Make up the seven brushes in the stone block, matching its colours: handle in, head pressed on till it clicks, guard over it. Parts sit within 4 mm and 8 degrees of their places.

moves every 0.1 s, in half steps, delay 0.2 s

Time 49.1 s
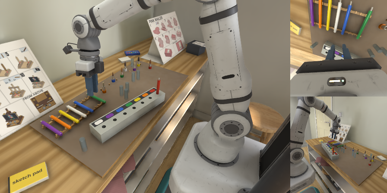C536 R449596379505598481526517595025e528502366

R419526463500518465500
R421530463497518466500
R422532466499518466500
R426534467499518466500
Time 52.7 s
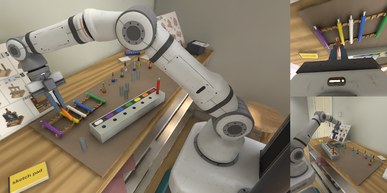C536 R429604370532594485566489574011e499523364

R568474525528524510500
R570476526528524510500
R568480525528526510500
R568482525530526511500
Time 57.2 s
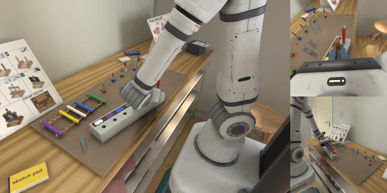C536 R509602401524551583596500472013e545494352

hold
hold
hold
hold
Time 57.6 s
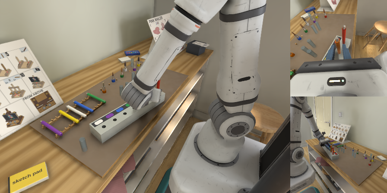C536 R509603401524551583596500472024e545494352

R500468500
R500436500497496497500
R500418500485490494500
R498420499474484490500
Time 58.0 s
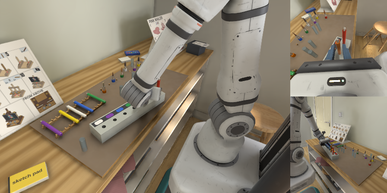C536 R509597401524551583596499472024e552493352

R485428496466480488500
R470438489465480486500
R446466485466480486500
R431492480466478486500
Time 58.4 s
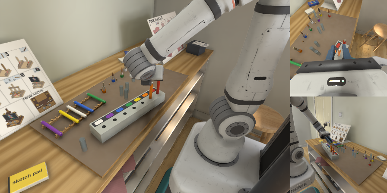C536 R506582400519566573598488486024e572490353

R425512477466478486500
R425518477466478486500
R425522477466480486500
R425522477466480486500
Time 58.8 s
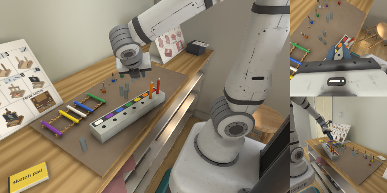C536 R492582396516580558597477504024e564491353

R425522477465480486500
R425520477464478488500
R427520477466478488500
R427520477466480488500
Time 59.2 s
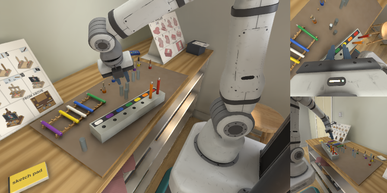C536 R477587391517590540593471524024e550493356

R427522477466480486500
R425522477466480488500
R428520475466478488500
R428518475464478488500
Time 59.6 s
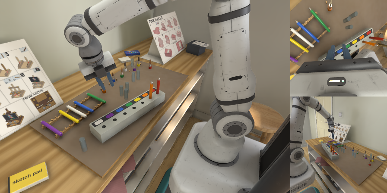C536 R463591386521595521585471543024e535498359

R427520477465480486500
R427520477466480486500
R427520477466480488500
R428520475466480488500
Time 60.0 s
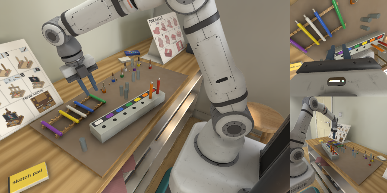C536 R448595382529596501575476561024e517507363

R427520477466480488500
R427522477466480486500
R435530480466480486500
R443542482466480486500
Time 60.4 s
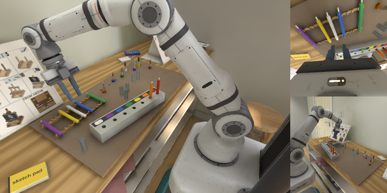C536 R434599377538591484564487576024e500523367

R464548488470482489500
R485548494475486493500
R499530498487492496500
R501512498
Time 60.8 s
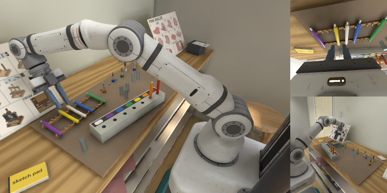C536 R426608374548583471553499585024e487541371

R501500498500500500500
hold
hold
R500518500
R500536500
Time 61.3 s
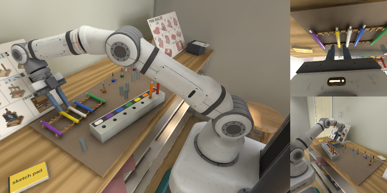C536 R426609374549582470552500585024e486543371

R500546500
R500540500
R502528501
R500516500500500500485
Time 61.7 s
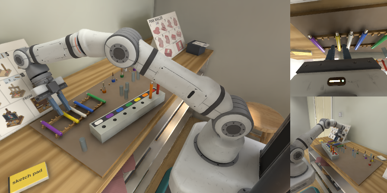C536 R426616374549582470552500585024e485545372

hold
R500502500
hold
hold
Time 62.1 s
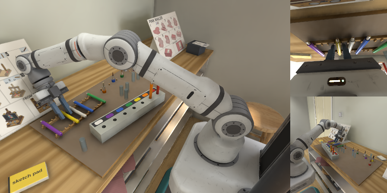C536 R426619374549582470552500585018e485546372

hold
hold
R500500500500500500497
hold
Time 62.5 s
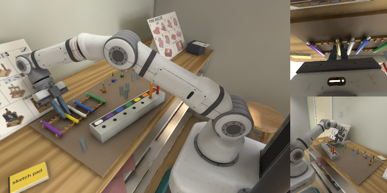C536 R426619374549582470552500585012e485546372

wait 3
R502476501502502501500
R506452502507504504500
R520442504516512509500
R534450505526518511500
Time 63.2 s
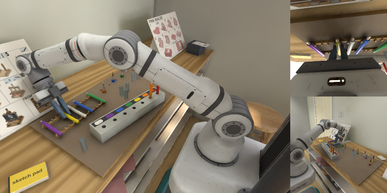C536 R426617374549582470553499585012e486543371

R545460509530522513500
R549466510532522513500
R553472511532522513500
R553474511532522513500
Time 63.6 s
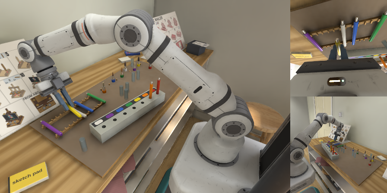C536 R433608376539590480563490577012e499524368

R555474511532522513500
R555476511532522513500
R555476511532522513500
R555478511530522513500
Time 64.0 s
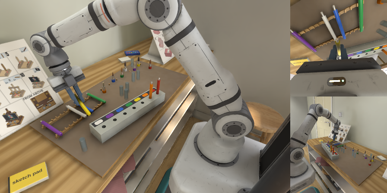C536 R443602378528596495575481563012e514510363

R557478510530522513500
R557478510532522513500
R557478510532522513500
R557478512532522513500
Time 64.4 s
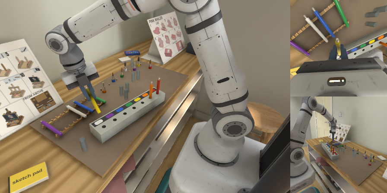C536 R454598380520597512586477546012e529501359

R557480512532522513500
R557478512532522513500
R557478510530522513500
R559480512530524513500
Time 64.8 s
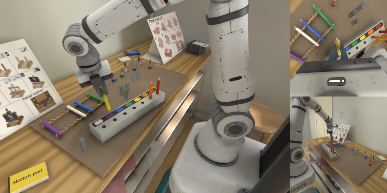C536 R466594382513594531594478527012e542495355

R559480512532522513500
R557480512532522513500
R557480510532522513500
R559482511532524513500
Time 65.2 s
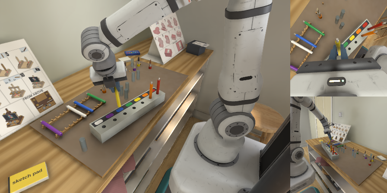C536 R477590385511587548598483508012e553492353

R559486511532524513500
R559490512530522513500
R547502509526518511500
R532512505520514510500
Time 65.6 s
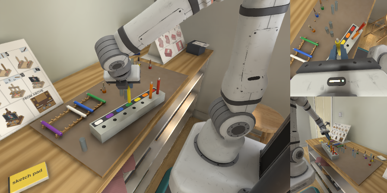C536 R489587387512576564599493490012e561491352

R516514502511510505500
hold
hold
hold
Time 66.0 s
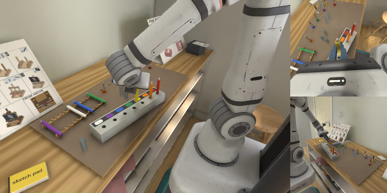C536 R495588388514569571598500480012e560491352

R510504507509500498500
R520510516516500496500
R528514520520500495500
R526514520518500495500
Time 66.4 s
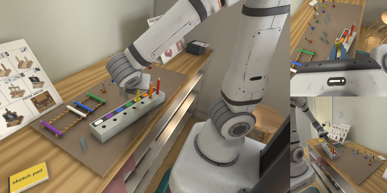C536 R497589389515565575598500480012e559491351

R520514512513500497500
R509518507507500498500
R503520503
R500524500
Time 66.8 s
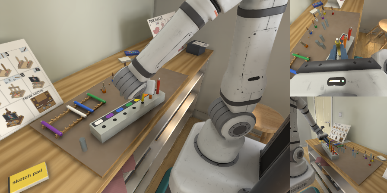C536 R501592392516557580598500480012e556492351

R501530498
R502536501
R499536502
R499528502
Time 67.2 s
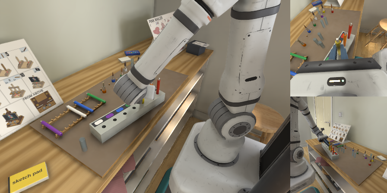C536 R501598392516557580598500480012e550493350

R502520501
R502512501
hold
hold
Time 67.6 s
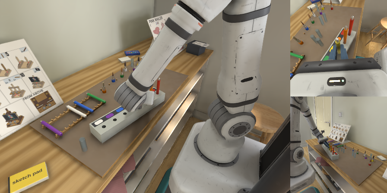C536 R501603392516557580598500480012e546494350

R499502502500500500513
R499500502
hold
hold
hold
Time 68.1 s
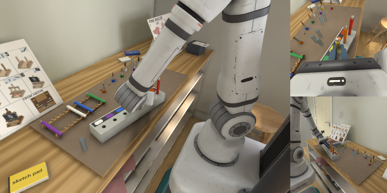C536 R501603392516557580598500480021e546494350

hold
hold
R500470500
R500442500496498499500
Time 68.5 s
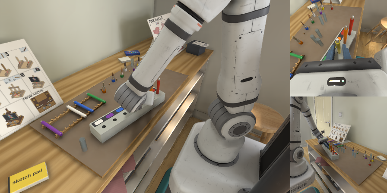C536 R501603392516557580598500480025e546494350

R500430500485492494500
R498440499474486489500
R489446501468482487500
R484450504466480486500
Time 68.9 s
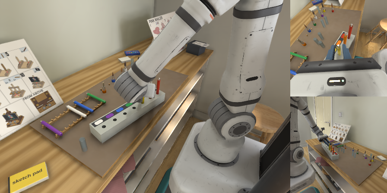C536 R500593392515562577599496484025e561491352

R471460506467480484500
R462472510467480484500
R453490512467482484500
R451506513467482484500
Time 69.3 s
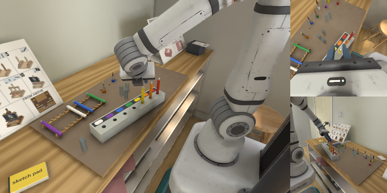C536 R496583393513577563599484499025e569490353

R449520513467480484500
R451524513466480486500
R453522512466480486500
R451522511466480486500
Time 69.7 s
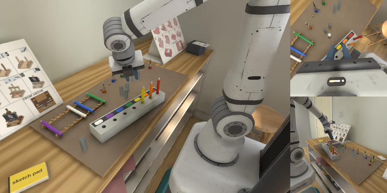C536 R487585395514588546596476517025e559491355

R451524511466480486500
R453524514466480486500
R453524514466480486500
R451522511466480486500
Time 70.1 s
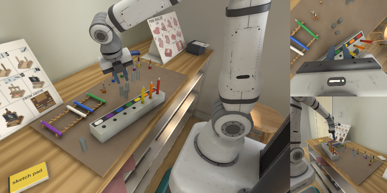C536 R477590398518595526590473535025e546494360

R453522512467482484500
R453522512467482484500
R453524512466480486500
R453522514466480486500
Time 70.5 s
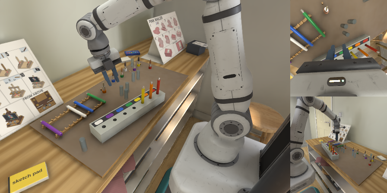C536 R468594400526596507581474553025e530501368

R453522514466482486500
R453522514466482486500
R453524512466480486500
R456524510467480484500
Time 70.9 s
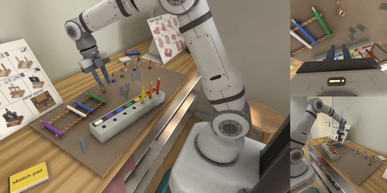C536 R458599403536593488571481568025e515512377

R456528510467482484500
R461530512468482487500
R471534508472484488500
R482534505476486489500
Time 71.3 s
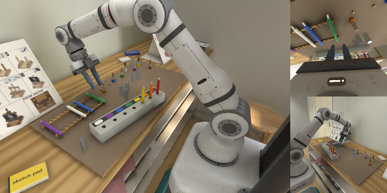C536 R449604405547584473559492580025e501529385

R491522502485492494500
R498508501
hold
R501500498500500500500
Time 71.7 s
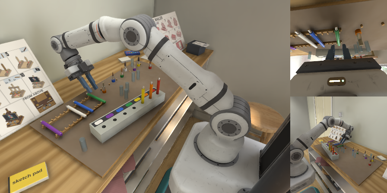C536 R445609406555577466552500585025e495538388

hold
R500508500
R500526500
R500542500
